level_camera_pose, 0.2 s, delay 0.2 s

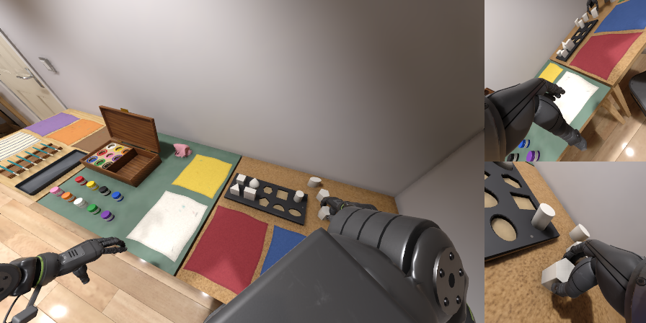R 373 674 335, 0 100 0, -3 0 100, 37, tips 13 14 104, 20 63 105, 5 63 105, -8 34 50, -18 33 45. L -389 533 108, 0 100 0, -60 0 -80, 81, tips 13 10 103, 18 -89 104, 3 -90 105, -11 -90 102, -24 -88 86. Base. Camera 1495, 0 72 69, 100 0 0
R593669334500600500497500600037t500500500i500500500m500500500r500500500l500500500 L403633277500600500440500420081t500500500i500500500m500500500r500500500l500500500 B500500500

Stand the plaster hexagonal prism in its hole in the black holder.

R593663334500600500497500600022t501514497i499493499m500492498r500501498l500501499
